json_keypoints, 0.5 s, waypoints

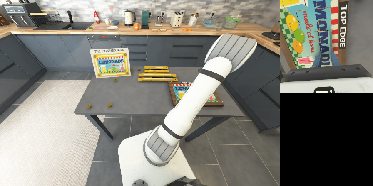R 344 -514 55, 0 0 -100, 95 -32 0, 28. Base. Head -18 50. Camera -3 126 595, 61 -20 -77, -31 -95 0
{"arm": {"points": [343.7, -513.8, 174.8, 321.1, -506.3, 54.7, 366.6, -521.8, 54.8]}, "base": [0.0, 0.0, 0.000], "head": [-0.311, 0.874]}

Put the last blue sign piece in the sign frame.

{"arm": {"points": [343.7, -513.9, 166.3, 334.4, -510.9, 46.3, 353.4, -517.3, 46.3]}}
